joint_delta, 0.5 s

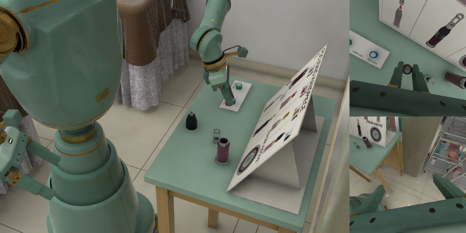R joints 50 118 -60 131 132 -28 137, 373 -397 259, 63 39 -67, 66 -73 20, 110. L joints 78 46 -89 116 85 -105 -48, 472 213 101, 34 14 -93, 45 -89 2, 21. Torso joints 380. Base. Camera 939 -768 922, -44 64 -64, 83 55 -2

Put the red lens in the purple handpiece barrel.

R501500499500501500499500 L521396531444512539295494
